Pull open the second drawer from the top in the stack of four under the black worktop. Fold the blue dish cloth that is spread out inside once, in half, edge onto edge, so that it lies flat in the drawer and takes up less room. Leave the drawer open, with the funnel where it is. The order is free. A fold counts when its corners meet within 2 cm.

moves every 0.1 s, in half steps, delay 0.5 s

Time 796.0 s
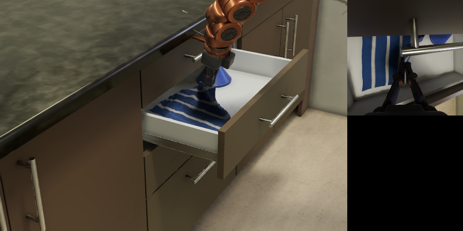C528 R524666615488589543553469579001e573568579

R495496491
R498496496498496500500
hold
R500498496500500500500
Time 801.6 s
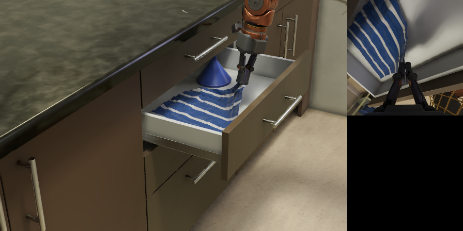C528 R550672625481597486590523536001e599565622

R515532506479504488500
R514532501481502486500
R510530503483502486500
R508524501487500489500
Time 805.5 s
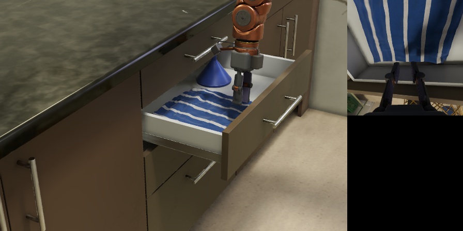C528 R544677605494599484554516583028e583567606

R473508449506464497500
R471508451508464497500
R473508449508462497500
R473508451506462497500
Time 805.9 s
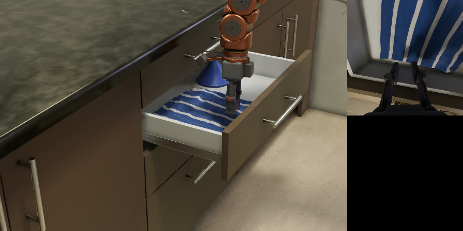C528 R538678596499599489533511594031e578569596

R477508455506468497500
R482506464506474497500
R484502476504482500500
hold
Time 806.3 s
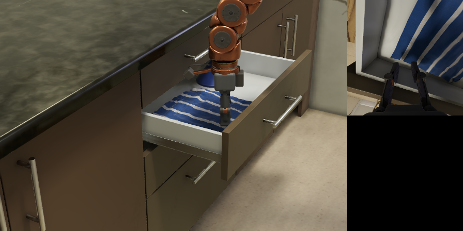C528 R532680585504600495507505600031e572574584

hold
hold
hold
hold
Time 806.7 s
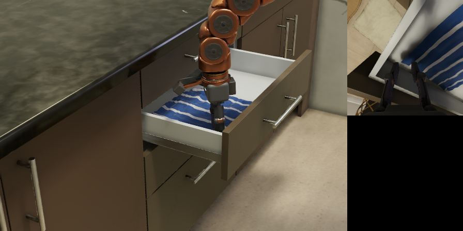C528 R527682576507600501484500599031e568579573

hold
R510512505
R517524510
R519534512
R513536509500498500500
R508534505
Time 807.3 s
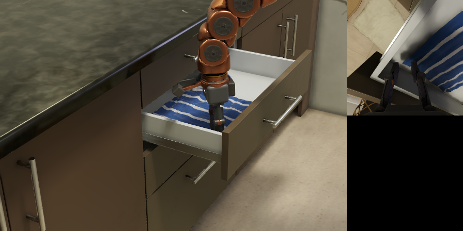C528 R527682576507600501483500598031e568580572

R502526502500500500492
R500514504
R499504506500500500490
R499506506500500500490
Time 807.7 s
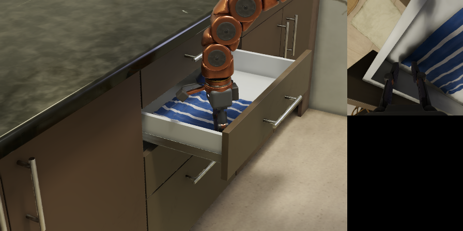C528 R530688578507600501482500598031e568583574

R499506508498500500490
R499506508498500500491
R499506508498500500494
hold
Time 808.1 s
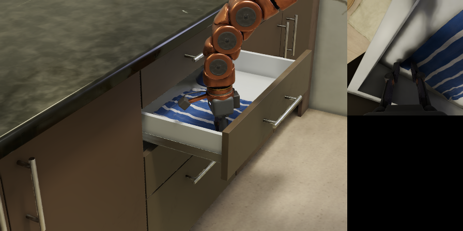C528 R531692579507600502482500598026e568586574

R500504500
R500504500500500498495
hold
hold
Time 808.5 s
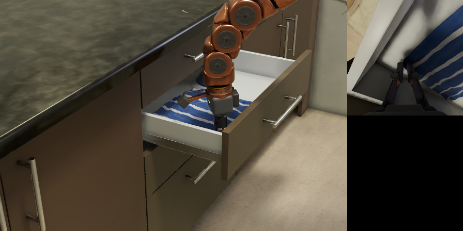C528 R530692580506600502482500598007e568586576

hold
R500484504498502504500
R495462510493506509500
R490436521491512513500
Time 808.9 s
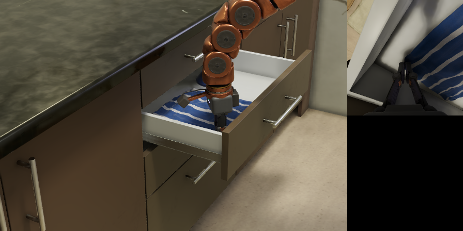C528 R530692581507600501482500598002e568586576

R491428529488518515500
R494430542486524515500
R497444550485530512500
R500458556485534508500
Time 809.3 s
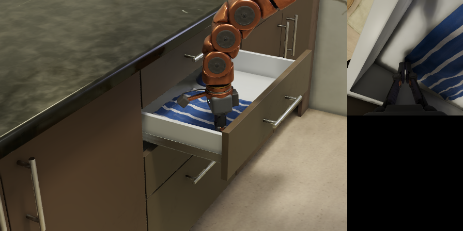C528 R530691581506600501483500599002e568585577

R502470559487534507500
R504478559487534505500
R508480559485534505500
R510484557485536505500
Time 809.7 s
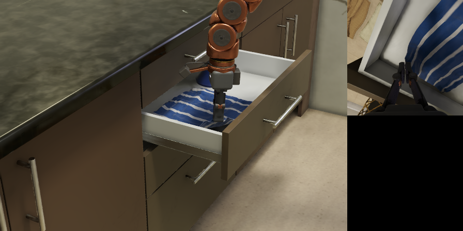C528 R528676589493599492498508600002e574568590

R512488556485536505500
R516492556487534505500
R520496556487534507500e539504552
R522498555485534506500
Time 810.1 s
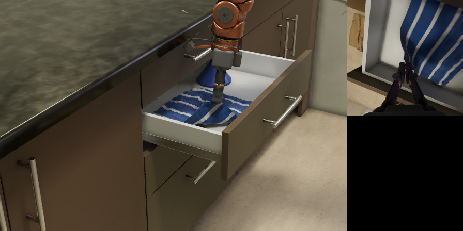C528 R529670599486598485519517597002e578565600

R523500553485534505500
R525502553485534505500
R527504547485534505500
R532508542484534502500
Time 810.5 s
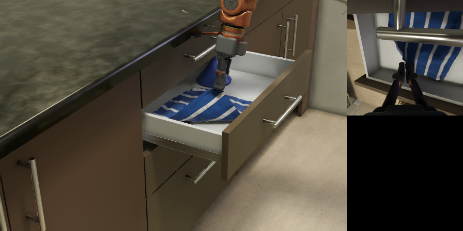C528 R531667612478595480542528586001e584563613

R537514534482534502500
R544522523482534500500
R549526515480532500500
R551530509480530498500
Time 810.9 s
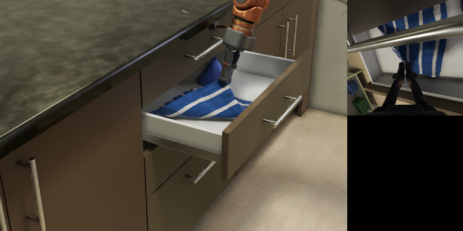C528 R536667623469592476560539570001e593564624

R552532507480530498500e546524539
R544528503484524498500e537520534
R532520501488516499500e523514527
R516508502494508497500
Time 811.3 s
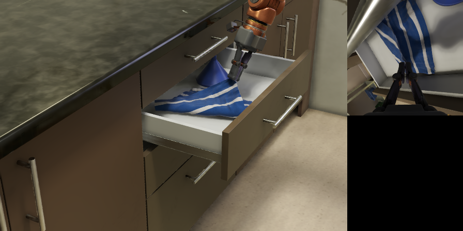C528 R544670630461588474575547547001e603567633

hold
R502500500
hold
R500500500
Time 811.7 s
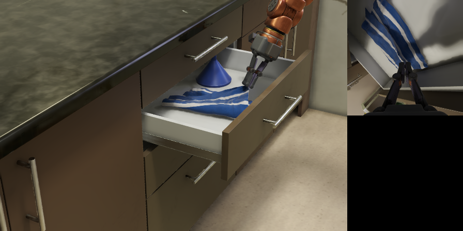C528 R554677632455585471582552523001e613572641

hold
R500500498498500500500
R506500499496502496500
R513502495493502489500
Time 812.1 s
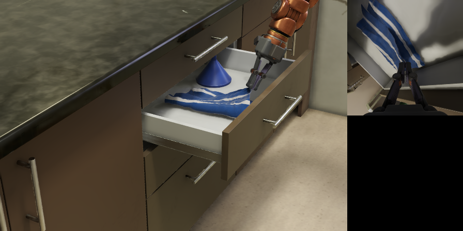C528 R556678632455584470584551519001e614573643

R517504492488502483500
R521506490482502478500
R521510492482502476500
R519514494483500474500
R512520497486498476500
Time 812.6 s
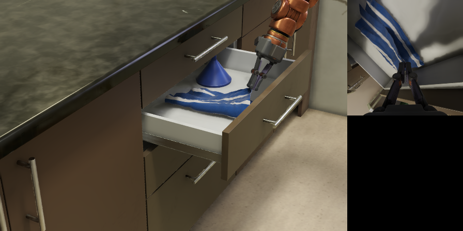C528 R557678632457585469585550518001e614573643

R508520497488496481500
R504516496490494485500
R504512498493496487500
R502508498497498494500
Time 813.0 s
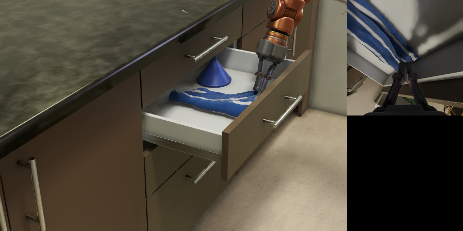C528 R561680630470587460592537511001e608572644

hold
hold
hold
R502500502500500498500
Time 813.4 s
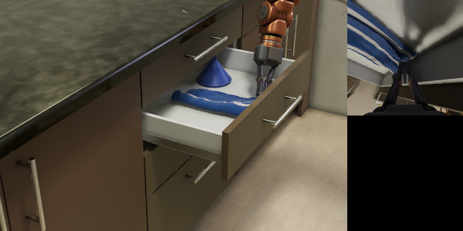C528 R563684629484586452596525512001e601578643

R503502506497498494500
R505506511495498489500
R505512513495498489500
R507516511495496491500
R503518508
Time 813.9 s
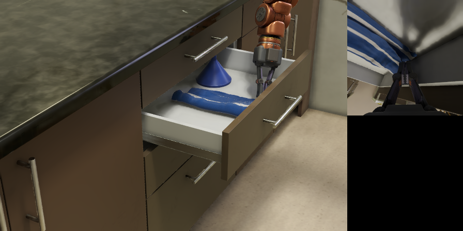C528 R563684629485586451596523512001e600579643

R504516502498500498500
R502510502
R502504502
hold
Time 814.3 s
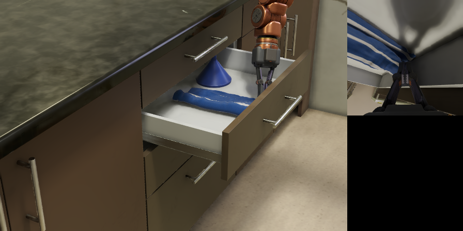C528 R564686631492585448598517513001e597583644

hold
R500488504502500504500
R499476506505502507500
R501468510507504509500
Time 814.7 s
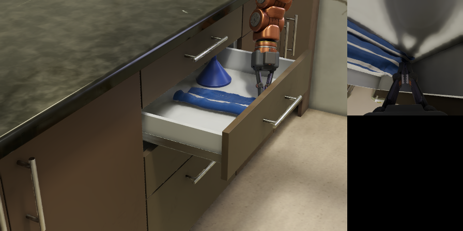C528 R564689632493585447598516513001e596587644

R501466512507504511500
R502470520507502509500
R506478521508500505500
R506482523506500503500
R506484521506502503500
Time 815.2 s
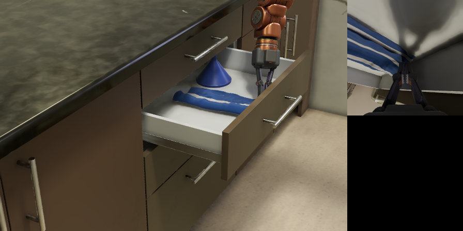C528 R564686633491585449597518513001e598584645

hold
hold
hold
hold
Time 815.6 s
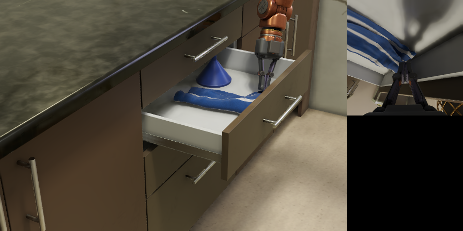C528 R565680636485587453596524512001e603576647

hold
R508504503500494500500
R517508508498488502500
R521512508498486502500
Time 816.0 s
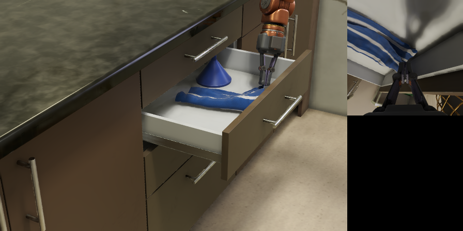C528 R566679639483588456596524512001e604573648

R519512508500488500500
R512506505500492500500
hold
hold
hold
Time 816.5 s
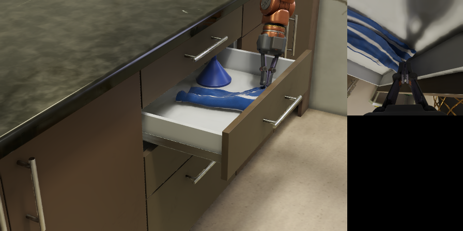C528 R567679640485588455595525516001e605574649

R500510500498498498500
R500520500494498495500
R500526498493498493500
R500526498495498493500
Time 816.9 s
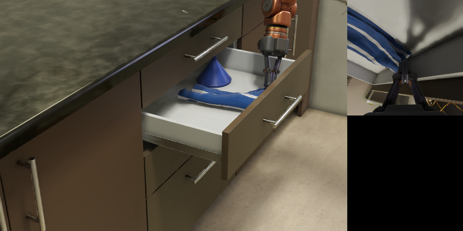C528 R570681641487588453594526522001e605576650

R498526500494498495500
R498520498494500495500
R500512500496500498500
hold
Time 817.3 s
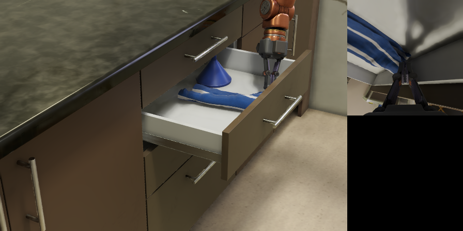C528 R570684641490586451595524522001e603579650

hold
hold
R500500500500500500514
hold
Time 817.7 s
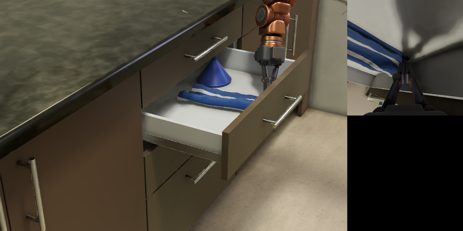C528 R569688640494585447595521522001e600587650

hold
hold
hold
hold
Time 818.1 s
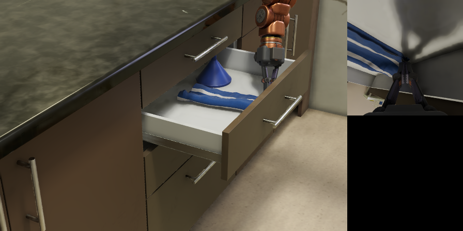C528 R569689640493585447595521522003e600588650

hold
hold
R502490504
R503476512
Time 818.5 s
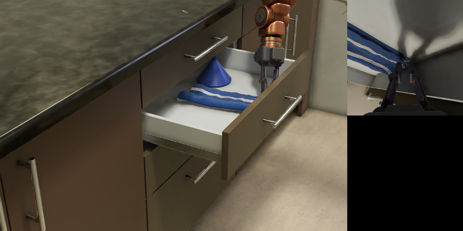C528 R569689640493585447595521522016e600588650

R500462516502498500503
R499450514506496501500
R492446503516494502512
R481448488526490503500
R475456471532486503513
R471458469536484504500
R475460467536484504514
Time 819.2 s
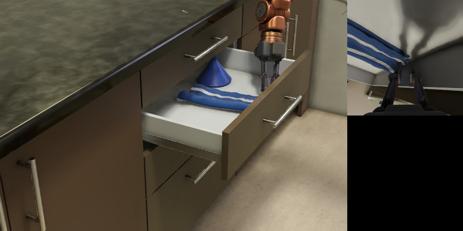C528 R570684643493585448595521523016e601584651

R473458467536486504500
R475462471532488505511
R483472474524490503500
R487480487516494502500
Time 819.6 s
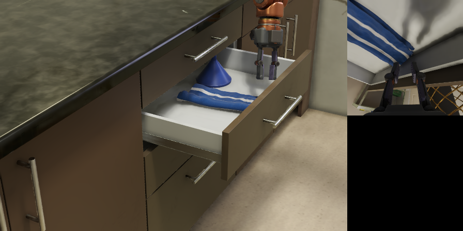C528 R566674640495592462593519532031e600568645

R495490493508496501500
hold
hold
R494504503499510506495
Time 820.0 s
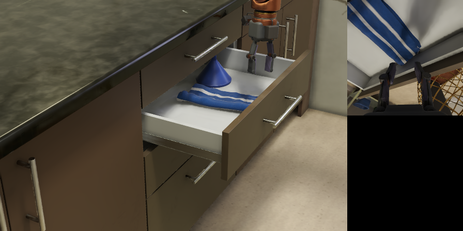C528 R561665633495599486588511546049e595553629

R485510508503518510486
R476514514505526513500
R470516515504532517485
R468516517506534519500
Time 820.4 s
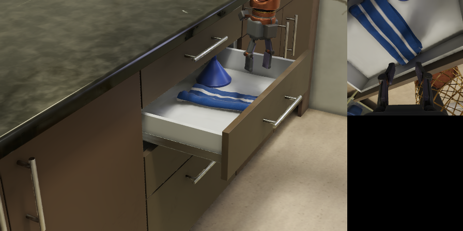C528 R559663632494600494586508550050e594550623

R470514517506534519488
R470514519506534519500
R470514519506534519487
R470516517506534519500
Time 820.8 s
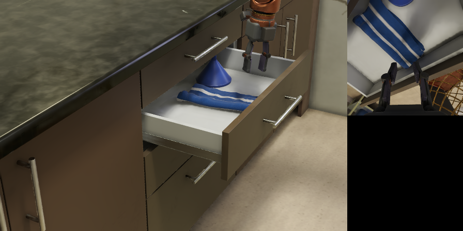C528 R556665633488599496591512539036e594552623

R470516517506534519491
R470520517506532521500
R468522519506532523500
R466524521503530526500
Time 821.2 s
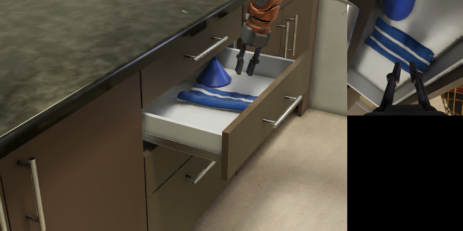C528 R549668637476597505596523516020e593555622

R463526522501528528500
R461528522501526530500
R459528524501526530500
R457532524501524530500
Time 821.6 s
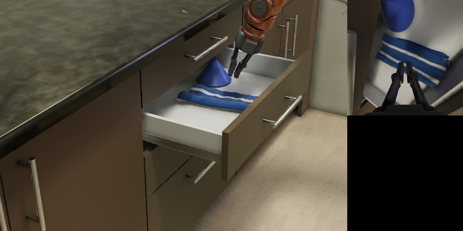C528 R543672641466593516593536495004e590561618

R453532527503520530500
R447528531503516526500
R447528531502510520500
R459522522503504512500
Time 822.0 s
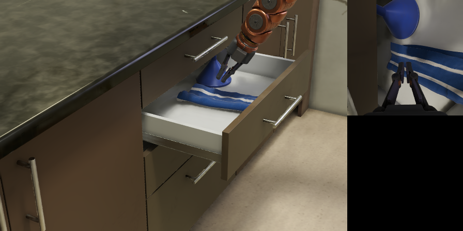C528 R534677646453584525582553477004e588570619

R478524514503502506500
R487522505
R494522501
R498514500500500502500
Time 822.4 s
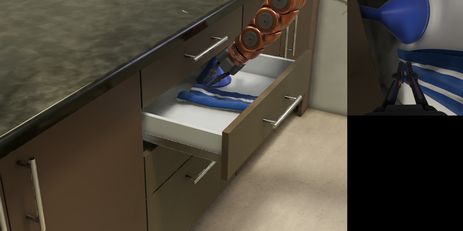C528 R525684652442574534565567465004e586584620

hold
hold
hold
hold
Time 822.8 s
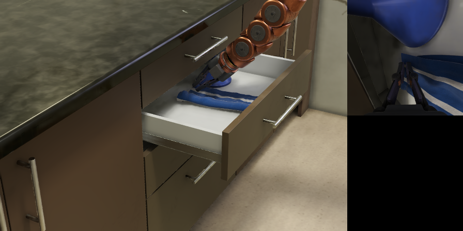C528 R518690655438570536561571465004e583593620

R499502494
R497502488
R496502483
R497500486
R501490488
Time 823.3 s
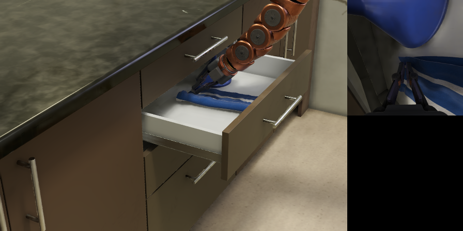C528 R518691655438569536560572465004e583594620

R507476491
R520468484
R533468475
R533470473
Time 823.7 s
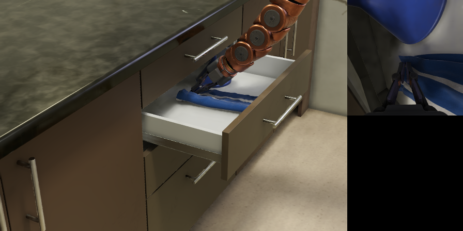C528 R517691653438569536560572465003e583594618

R528480479
R513488489e499484486
R504496496
Re495498491
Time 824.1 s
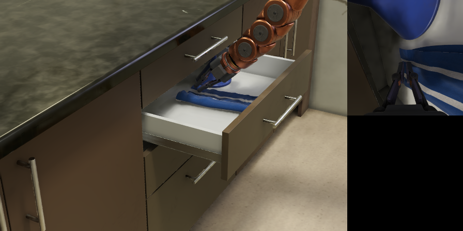C528 R520686650438569536560572465004e584589617

Re495498491
Re495500491
Re495500491
Re495498491
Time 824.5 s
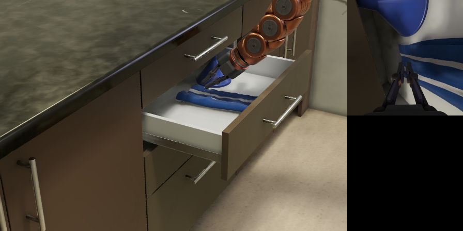C528 R525683646438569536560572465004e586583615

Re495498491
R500500502
R497504512504500504500
R492508523505500509500
R486512535508500515500
R481514542510500517500
R482516538507500513500
R481512532505500511500
R479508528505500509500
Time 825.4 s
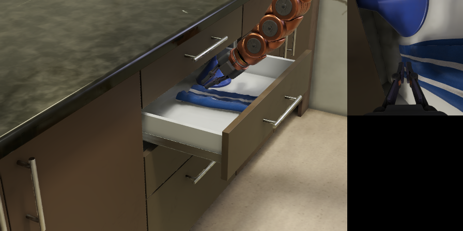C528 R525683647437568537559573466004e586584615

R481512526
R486512519502500504500
R489512511
R495512506
